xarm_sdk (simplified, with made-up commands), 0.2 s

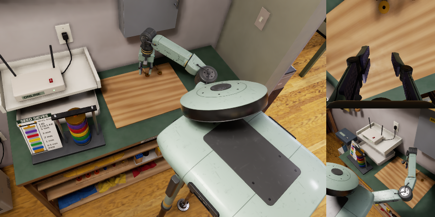R 739 -198 948, 0 1 -100, -70 -72 -1, 42. Base. Camera -50 462 1975, 40 -44 -80, -64 -76 11
arm.set_servo_cartesian([738.7, -197.8, 948.0, -179.3, 0.3, -44.3])
arm.set_gripper_position(296)
base.move(0.0, 0.0, 0.0)

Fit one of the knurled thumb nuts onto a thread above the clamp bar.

arm.set_servo_cartesian([749.1, -251.4, 925.4, -179.9, -0.2, -37.6])
base.move(-0.1, 0.1, 0.0)
